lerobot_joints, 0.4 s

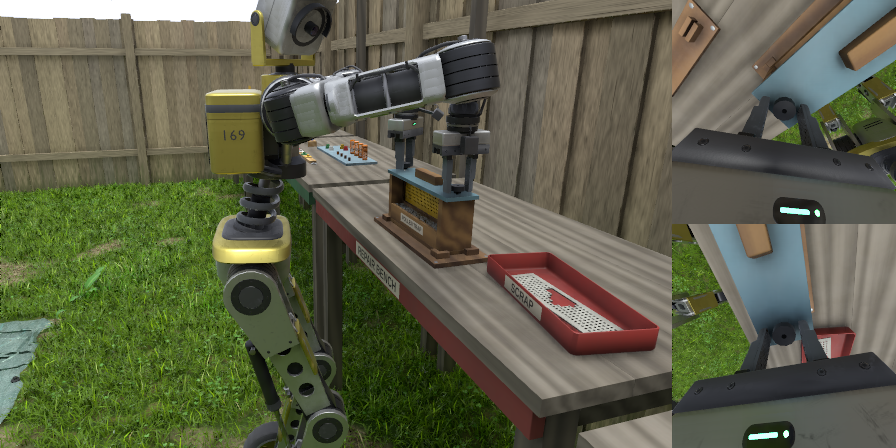R joints 106 31 -102 107 102 -83 155, 406 -92 156, 0 0 -100, 99 14 0, 41. L joints 98 54 -92 124 -83 92 -154, 358 186 158, 0 0 -100, -69 -72 0, 40. Torso joints 437. Base. Camera 16 -1108 404, 11 95 -30, 99 -12 0
{"right_j1.pos": 106.2, "right_j2.pos": 31.4, "right_j3.pos": -102.3, "right_j4.pos": 107.0, "right_j5.pos": 102.3, "right_j6.pos": -82.7, "right_j7.pos": 155.0, "right_grip.pos": 37, "left_j1.pos": 98.4, "left_j2.pos": 53.5, "left_j3.pos": -91.5, "left_j4.pos": 123.6, "left_j5.pos": -83.2, "left_j6.pos": 91.6, "left_j7.pos": -153.8, "left_grip.pos": 36, "t1.pos": 436.8, "forward.pos": 0.0, "left.pos": 0.0, "turn_left.pos": 0.0}

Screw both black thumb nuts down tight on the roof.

{"right_j1.pos": 103.5, "right_j2.pos": 32.0, "right_j3.pos": -98.9, "right_j4.pos": 106.9, "right_j5.pos": 100.5, "right_j6.pos": -85.2, "right_j7.pos": 100.1, "right_grip.pos": 37, "left_j1.pos": 100.5, "left_j2.pos": 53.3, "left_j3.pos": -93.9, "left_j4.pos": 123.5, "left_j5.pos": -82.4, "left_j6.pos": 90.6, "left_j7.pos": -98.4, "left_grip.pos": 36, "t1.pos": 436.5, "forward.pos": 0.0, "left.pos": 0.0, "turn_left.pos": 0.0}
